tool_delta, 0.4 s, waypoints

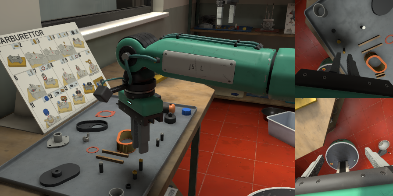R 336 145 1359, 0 100 0, 60 0 80, 110. L -13 333 607, 1 100 1, -52 0 85, 17. Base. Camera 404, 0 34 94, 100 -1 0

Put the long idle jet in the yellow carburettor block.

R500500500 L499501529500501500500 B500500500
